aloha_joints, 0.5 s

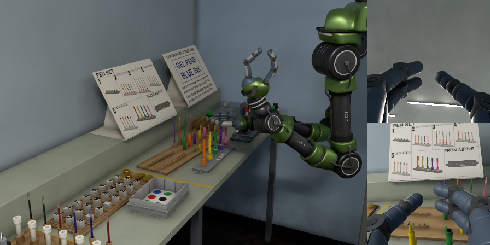R joints -54 2 110 -28 -25 115, 528 165 1036, 100 3 1, 3 -100 2, 14, tips 0 -16 146, 12 15 147, -12 15 147. L joints 39 -17 142 -19 29 42, 276 388 1348, -22 2 98, 95 23 21, 16, tips 0 17 145, 12 -16 146, -12 -16 147. Torso joints 575. Base. Camera -95 1711 1545, 42 -85 -30, -90 -44 0
[0.685, -0.290, 2.482, -0.323, 0.505, 0.729, 0.13, 0.000, 0.017, 0.145, 0.012, -0.016, 0.146, -0.012, -0.016, 0.147, -0.934, 0.030, 1.922, -0.494, -0.435, 2.008, 0.11, 0.000, -0.016, 0.146, 0.012, 0.015, 0.147, -0.012, 0.015, 0.147, 0.575, 0.000, 0.000, 0.000]

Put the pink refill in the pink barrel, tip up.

[0.684, -0.289, 2.482, -0.322, 0.505, 0.727, 0.13, 0.000, 0.017, 0.145, 0.012, -0.016, 0.146, -0.012, -0.016, 0.147, -0.487, -0.023, 2.048, 0.766, -0.598, 0.890, 0.11, 0.000, -0.016, 0.146, 0.012, 0.015, 0.147, -0.012, 0.015, 0.147, 0.575, 0.000, 0.000, 0.000]
